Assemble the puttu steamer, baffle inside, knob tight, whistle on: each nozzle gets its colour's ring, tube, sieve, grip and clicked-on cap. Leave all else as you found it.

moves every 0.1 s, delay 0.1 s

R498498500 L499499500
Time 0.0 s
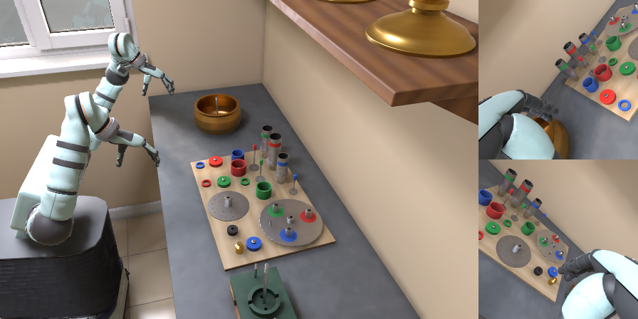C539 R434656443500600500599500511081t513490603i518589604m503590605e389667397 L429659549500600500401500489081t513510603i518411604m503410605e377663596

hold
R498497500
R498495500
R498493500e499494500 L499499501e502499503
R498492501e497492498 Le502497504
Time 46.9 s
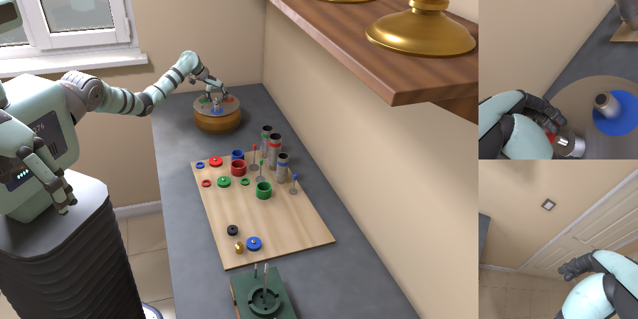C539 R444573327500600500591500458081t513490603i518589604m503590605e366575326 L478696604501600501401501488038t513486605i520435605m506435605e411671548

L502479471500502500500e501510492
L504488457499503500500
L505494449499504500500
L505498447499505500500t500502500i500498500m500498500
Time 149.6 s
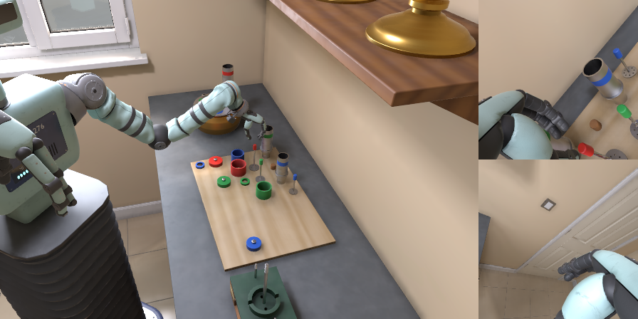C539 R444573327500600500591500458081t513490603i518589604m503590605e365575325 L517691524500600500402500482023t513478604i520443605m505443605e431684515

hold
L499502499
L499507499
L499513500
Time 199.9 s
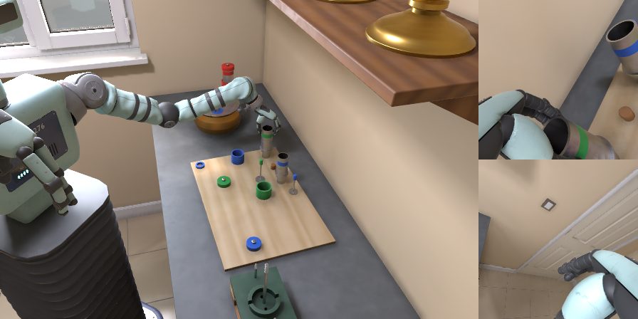C539 R444573327500600500591500458081t513490603i518589604m503590605e366575325 L530698543500600500400500507038t513486604i520436605m505436605e438670528

L498484500
L496476502
L492469506t500488498m500506498
L482467516t500486498i500507499m500507498
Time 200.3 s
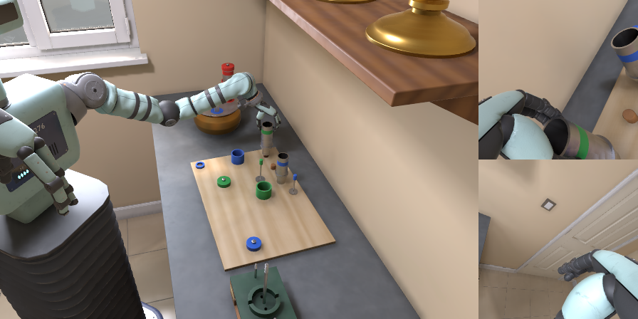C539 R444573327500600500591500458081t513490603i518589604m503590605e365575325 L529693543500600500400500507038t513486604i520436605m506436605e439668529

L473470525t501484498i499508499m500508498
L468471531500501500500t501484497e486496518
L466472533e486495518
L466474534
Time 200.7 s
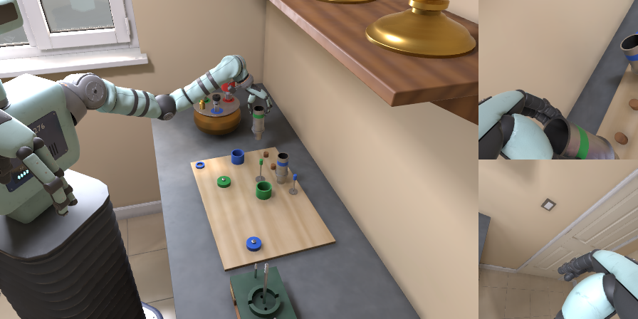C539 R444573327500600500591500458081t513490603i518589604m503590605e365575325 L520680553500600500400500508038t513486604i520436605m506436605e434666536

L466475533500501500500
L466475533
L465476534
L464477535500501501500
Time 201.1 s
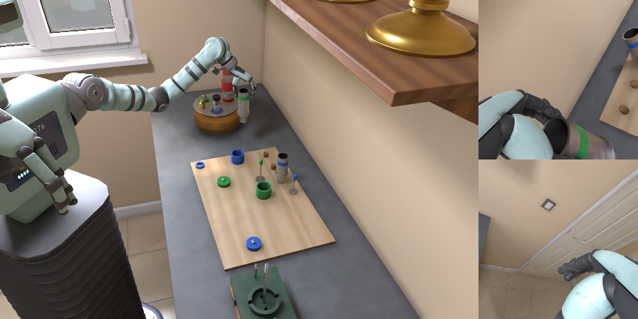C539 R444573327500600500591500458081t513490603i518589604m503590605e366575326 L505670568501600500400501509037t513486604i520436605m506436605e426663545

L464478536e486486515
L464480536e487487513
L464481535
L463483536501501500500
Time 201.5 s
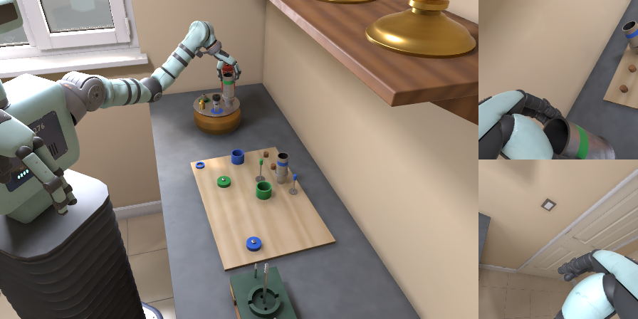C539 R443573327500600500591500458081t513490603i518589604m503590605e366575325 L490661584501600500401501510037t513486604i520436605m506436605e420657552

L463486536
L463490536500501501500
L464495535
L469503530
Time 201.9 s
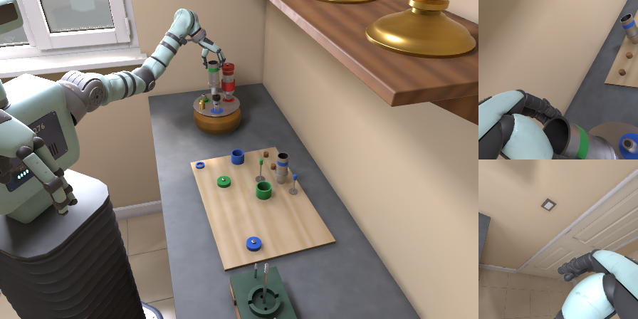C539 R444573327500600500591500458081t513490603i518589604m503590605e366576326 L475656600501600500401501512037t513486604i520436605m506436605e413650558

L476511523501500500500e495498502
L485514513
L493513505
L497507501
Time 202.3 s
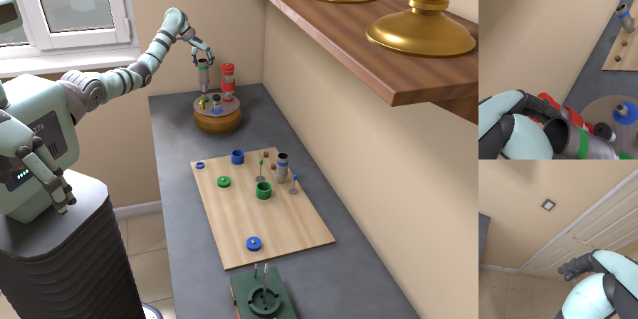C539 R443573327500600500591500458081t513490603i518589604m503590605e366576326 L465660611501600500401501512037t513486604i520436605m506436605e410648560

hold
hold
hold
L498500499
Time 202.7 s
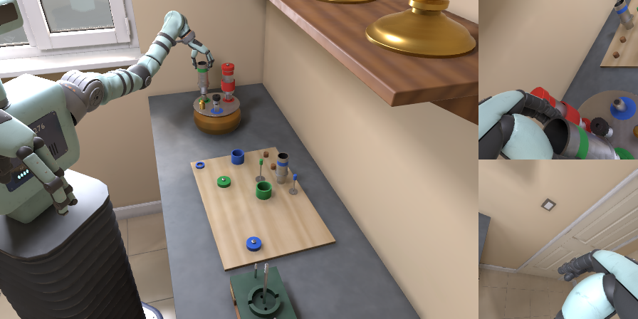C539 R444573327500600500591500458081t513490603i518589604m503590605e366576326 L464662611500600500401500512037t513486604i520436605m506436605e410649560

L498503498
L498504498
L498504499
L499503499
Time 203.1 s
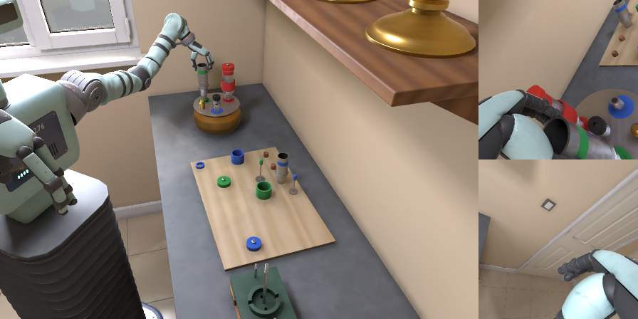C539 R444573327500600500591500458081t513490603i518589604m503590605e366576326 L464665611500600500401500512037t513486604i520436605m506436605e409651559

L499504499
L498505499i500508498m499509497
L498506499
L499506499
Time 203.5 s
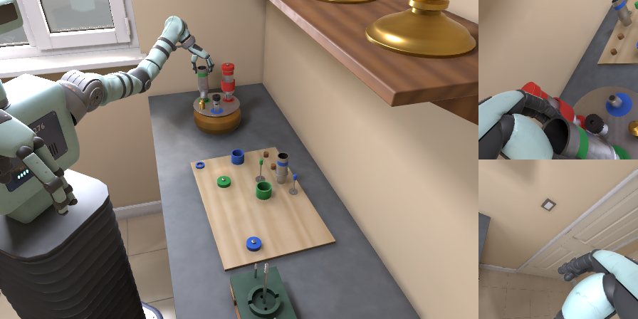C539 R444573327500600500591500458081t513490603i518589604m503590605e366576326 L464668611500600500401500512037t513486604i520436605m505436605e409652559

L499504499
hold
hold
hold
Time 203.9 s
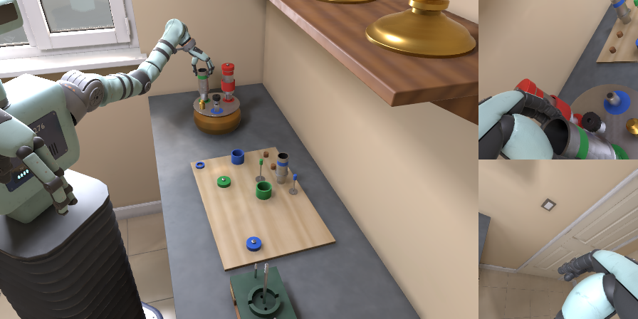C539 R444573327500600500591500458081t513490603i518589604m503590605e366576326 L464670611500600500401500512037t513487604i521437605m505436605e409654558

L498498499t500491499i500504500m500504499
Lt500499500i500500501m500501500
Lt500501500i500499500m500499500
Lt500502500i500499500m500499500
Lt500502500i500498499m500498500
Lt500502500i500497500m500497500
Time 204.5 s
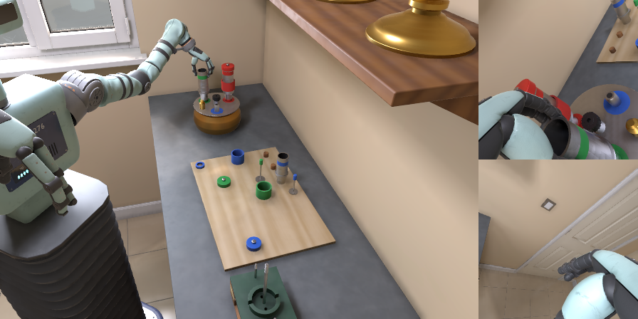C539 R444573327500600500591500458081t513490603i518589604m503590605e366576326 L464670611500600500401500512042t513489604i521435605m505434605e409654558

Lt500506500i500493500m500493500
Lt500505500i499494500
hold
Lt500501500
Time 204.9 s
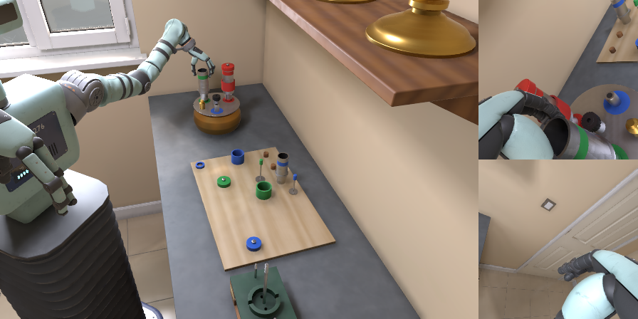C539 R443573327500600500591500458081t513490603i518589604m503590605e366576326 L464670611500600500401500512053t512494605i520429605m505428605e409654558

L499495500
L499489500
L500482497
L502476492
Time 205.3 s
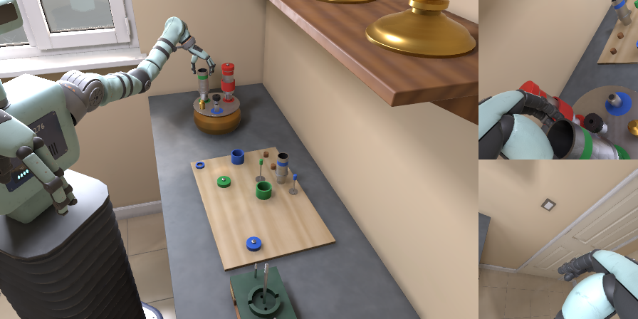C539 R444573327500600500591500458081t513490603i518589604m503590605e366576326 L464667611500600500401500512054t512494605i520428605m505427605e409653559

L508478482
L515486469
L521495460t500494500i500506500m500505500e505520490
L523502456t500489500i500512500m500511500e506522488
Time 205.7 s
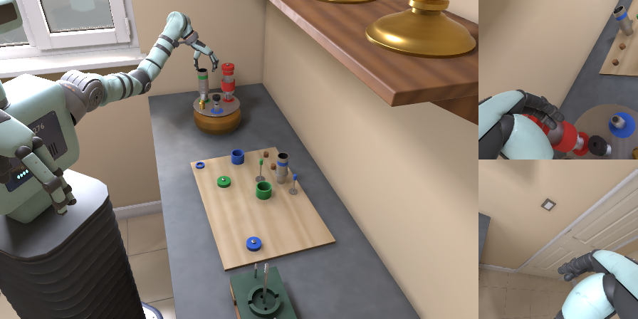C539 R443573327500600500591500458081t513490603i518589604m503590605e366576326 L469660601500600501401500512054t512494605i520428605m505427605e410653558

L524506455t500488500i500513500m500512500e505521488
L523508455t500489500i500507500m500511500e505520488
L523509456t500497500i500504500m500505500e507519487
L523510456t500497500i500503500m500503500e509517486
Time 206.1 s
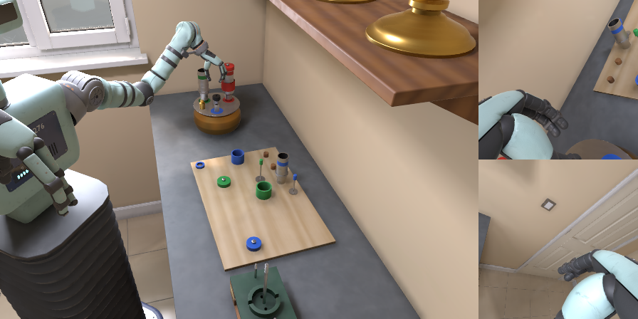C539 R444573327500600500591500458081t513490603i518589604m503590605e366575326 L480664582500600501401500512028t512481605i520440605m505441605e412663553

L523511456i500501500e510516485
L523512456t501492498i500503499m500504499e510515484
L522513456t500498500i500501500m500501500e511514483
L522512456t501493498i500503499m500503499e513514482
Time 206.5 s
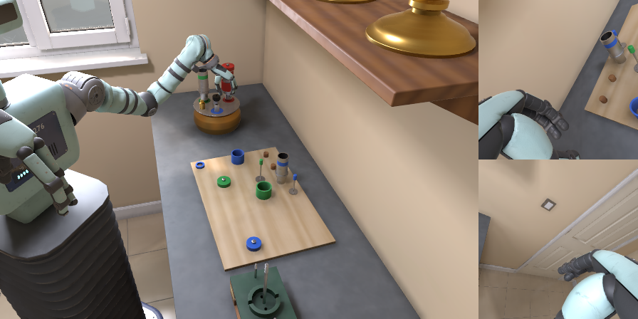C539 R444573327500600500591500458081t513490603i518589604m503590605e366575326 L491669563500600501401500512021t513477604i520443605m505444605e416670547

L523513456t500502501i500499501m500499501e514513480
L522514457e514512479
L522514458e514511478
L522515458e515511478
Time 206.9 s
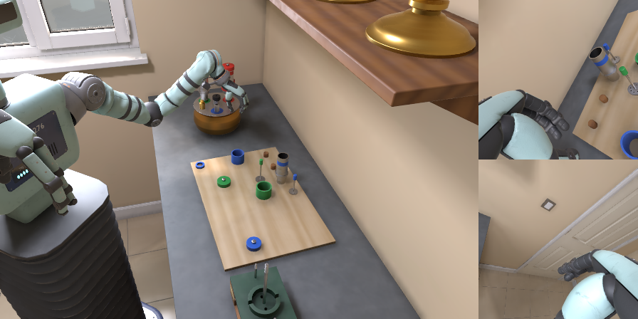C539 R444573327500600500591500458081t513490603i518589604m503590605e366575326 L501676544500600501401500512022t513478605i520443605m505444605e421675538

L522515458e515509477
L522515458e514508477
L521516459e513507476
L520517460e513507476
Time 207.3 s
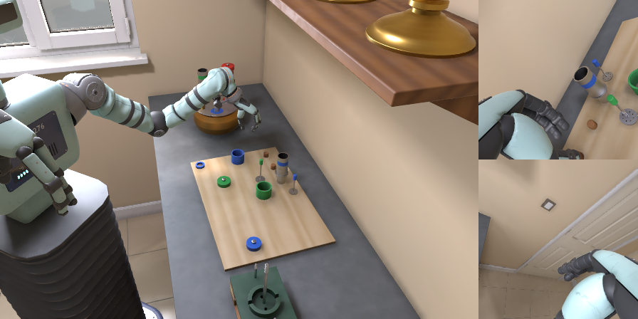C539 R444573327500600500591500458081t513490603i518589604m503590605e366575326 L512684525500600500401500512023t513478605i520442606m505443606e428679528

L519516463e511505478
L516516468e509503481
L511513476e506502485
L507510485
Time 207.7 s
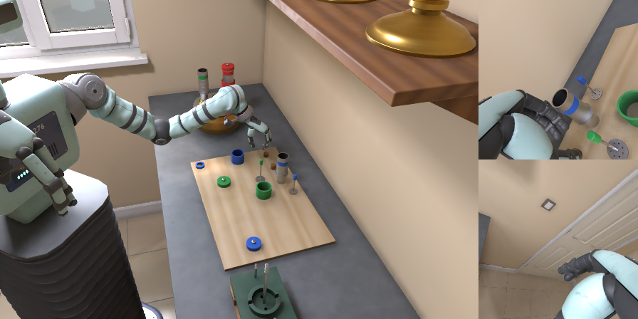C539 R444573327500600500591500458081t513490603i518589604m503590605e366575325 L520692510500600500401500512023t513478605i520442606m505443606e433682518

L503506493
L500501498500501500500
hold
hold
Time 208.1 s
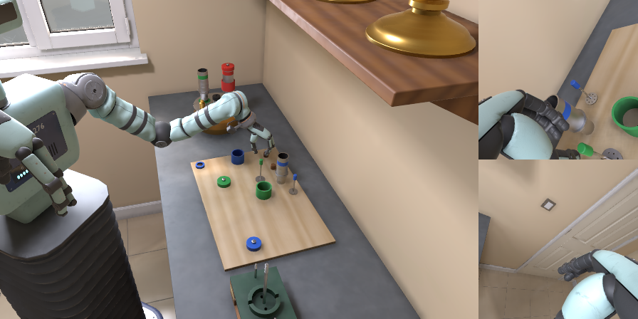C539 R443573327500600500591500458081t513490603i518589604m503590605e365575325 L522694507500600500401500513023t513478605i520442606m505443606e434682516

hold
hold
L499503500
L499508501
L499514501
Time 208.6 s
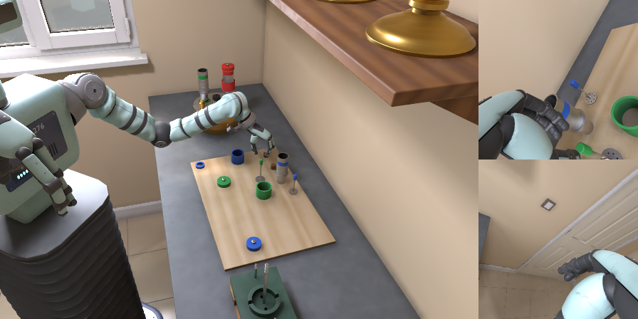C539 R443573327500600500591500458081t513490603i518589604m503590605e365575325 L522696507500600500401500513023t513478605i520442606m505443606e433682516

L499518501t500496500i500504500m500504500
L499515500t500494500i500506500m500506500
L499509500t500494500i500506500
L499504500t500494500i500506500m500506500
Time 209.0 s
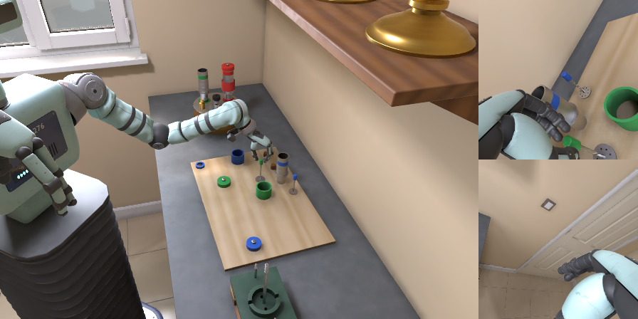C539 R443573327500600500591500458081t513490603i518589604m503590605e365575325 L522703507500600500401500513015t513475605i520447606m505447606e431684516

Lt500495500i500506500m500506500
Lt500495500i500507500m500506500
Lt500498499i500502499m500501499
Lt500493498i499503498m500502498
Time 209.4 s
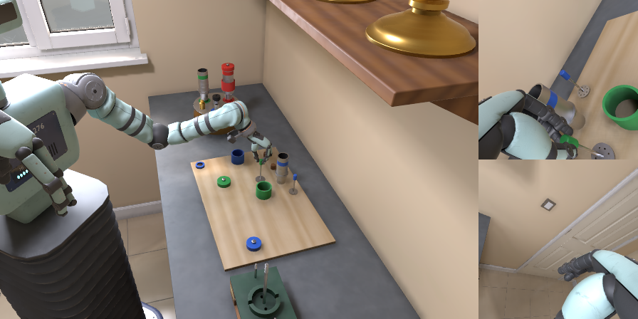C539 R443573327500600500591500458081t513490603i518589604m503590605e365575325 L522704507500600500401500513006t513471605i521452607m505453606e431684516

L498492501
L497484503t501492498i499504499m500503499
L492476513t501493498
L486470523
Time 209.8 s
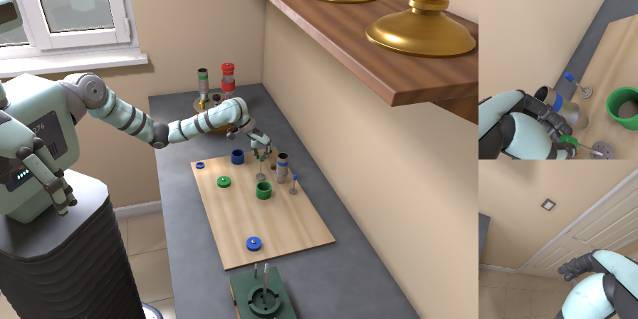C539 R444573327500600500591500458081t513490603i518589604m503590605e365575325 L521700508500600500401500513006t513470605i520451606m505452606e431684516

L481467532
L478466536
L477467538
L478467539e494489522
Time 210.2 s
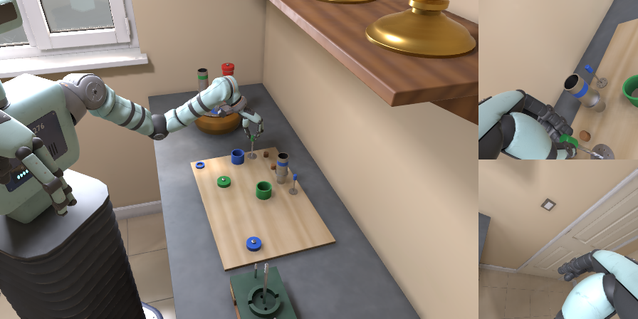C539 R443573327500600500591500458081t513490603i518589604m503590605e365575325 L513686522500600500401500513006t513470605i520451606m505452606e429681525

L478468539e494488522
L477468539e493485524
L477468539
L476469539
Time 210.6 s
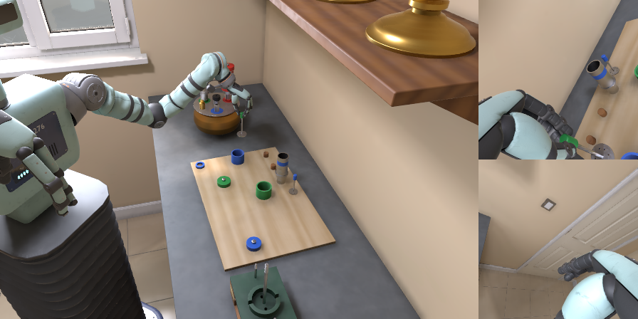C539 R444573327500600500591500458081t513490603i518589604m503590605e366575326 L504672540500600500401500513006t513470605i520451606m505452606e426675535

L476470539500499500500
L476470539e491480521
L476471540e492479519
L477471540e491476520
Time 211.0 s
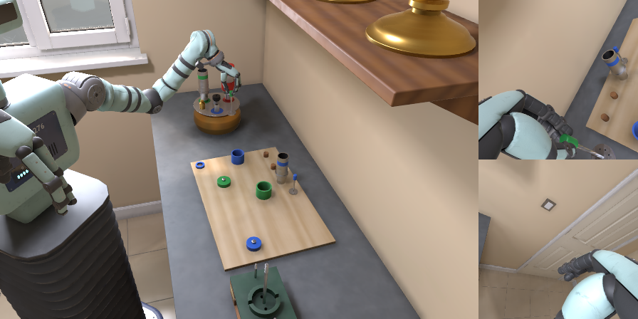C539 R443573327500600500591500458081t513490603i518589604m503590605e366575326 L494660558501600500401501512006t513470605i520451606m505452606e421667546

L476472540e491476519
L475473540e492476516
L475473541e493474515
L475473541e494473513
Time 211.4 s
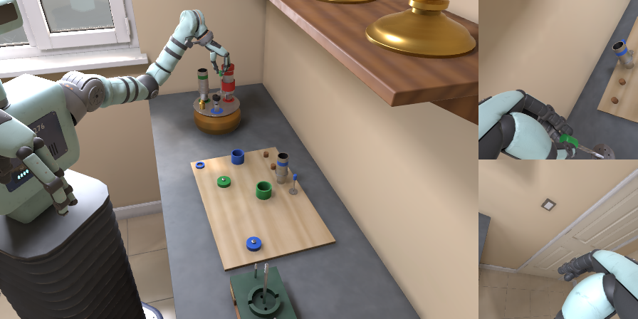C539 R444573327500600500591500458081t513490603i518589604m503590605e366575326 L484648576500600499401501512006t513470605i520451606m505452606e417656554

L475476541
L475478542
L474480543e493466511
L475484542e495466508
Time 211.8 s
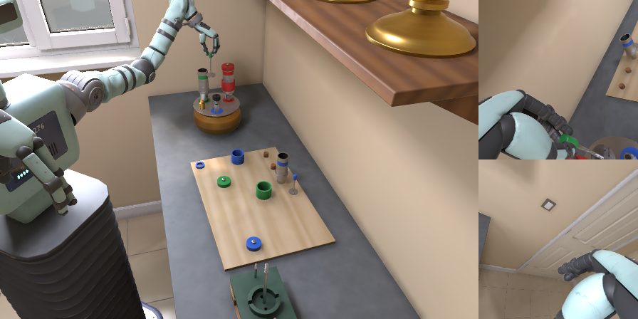C539 R444573327500600500591500458081t513490603i518589604m503590605e366575326 L473638595501600499401501513006t513470605i520451606m505452606e415644559

L477493538e497473504
L481502530e498482502
L488509519e500493501
L494511509
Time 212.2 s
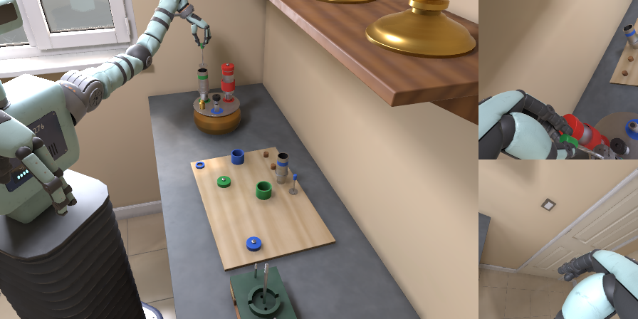C539 R443573327500600500591500458081t513490603i518589604m503590605e366576326 L465637610501600499401501513006t513470605i520451606m505452606e413631562

L497507503
hold
hold
hold
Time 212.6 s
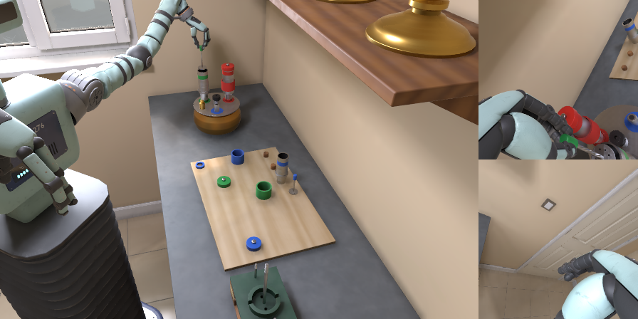C539 R444573327500600500591500458081t513490603i518589604m503590605e366575325 L464640612500600500401500512006t513470605i520451606m505452606e413632562

L498501497
L498503496
L499504498t502494498i499505498
L499505499
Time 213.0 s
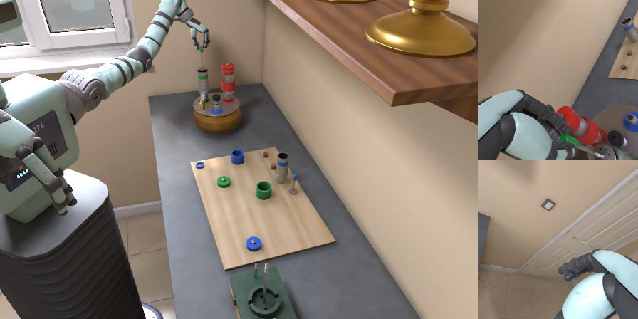C539 R443573327500600500591500458081t513490603i518589604m503590605e366575325 L464641611500600500401500512006t513470605i520451606m505452606e412634562

L498506499
L498506499
hold
hold
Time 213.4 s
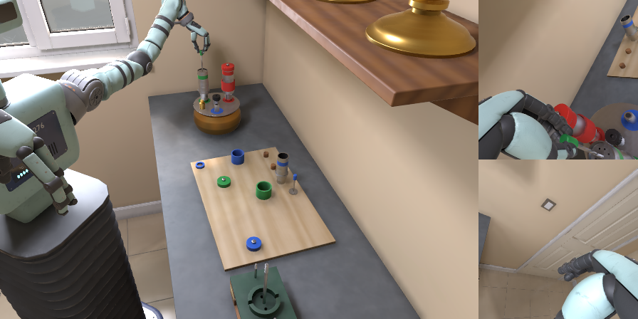C539 R444573327500600500591500458081t513490603i518589604m503590605e366575325 L464645611500600500401500512006t513471605i520452606m505453606e412637562

hold
L498509499
L497520500
L498524500
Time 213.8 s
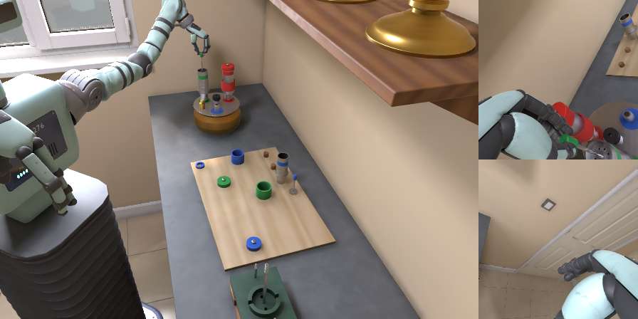C539 R443573327500600500591500458081t513490603i518589604m503590605e366575325 L464648611500600500401500512006t513471605i520452606m505453606e412639561

L498524500
L498524499
L498522499
L499514499
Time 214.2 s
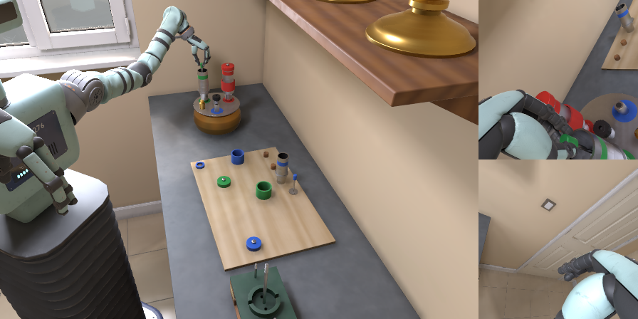C539 R444573327500600500591500458081t513490603i518589604m503590605e366575325 L464659611500600500401500512006t513471605i520452606m505453606e411647560

L499506499t501495499i499503499m500502499
L498499499t500498500i500501500m500501500
L498495499t500501500i500499500m500499500
Lt500501500i500499500m500498500
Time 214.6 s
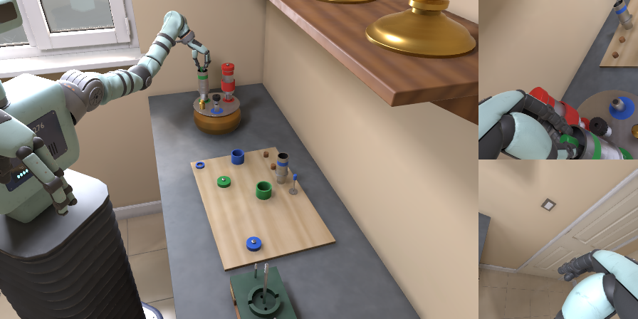C539 R444573327500600500591500458081t513490603i518589604m503590605e366575325 L464662611500600500401500512007t513471605i521451606m505452606e410650559

Lt500502500i500498500m500498500
Lt500502500i500497500m500497500
Lt500503500i500496500m500496500
Lt500501500i500498500
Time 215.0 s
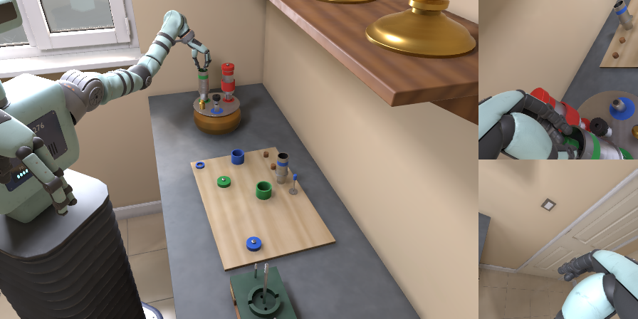C539 R443573327500600500591500458081t513490603i518589604m503590605e366575325 L464662611500600500401500512012t513473605i521449606m505450606e410649559

hold
Lt500500499
L499497499
L499494496
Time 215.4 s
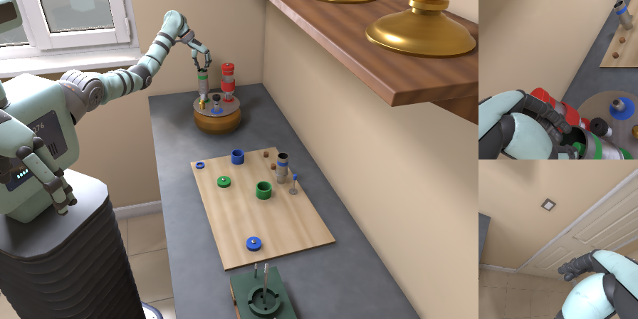C539 R444573327500600500591500458081t513490603i518589604m503590605e366575325 L464662611500600500401500512014t513474605i521447606m505447606e410649559

L498493490499500500500
L499497477496500500500m500500499
L501502464494500501500e494526491
L503507455493500501500
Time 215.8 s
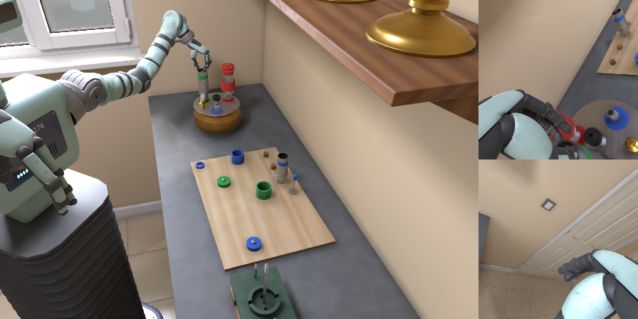C539 R443573327500600500591500458081t513490603i518589604m503590605e366575325 L464661604500600497401500512015t513474604i521447606m505447605e409652559

L505511451492500500500t500503500i499497499m500497500
L507512450491500500500t500508500i499491499m500491500
L508513450491500501500t500513500i500486499m500486500e491524488
L510514451491500501500t500517500i500483500m500483500
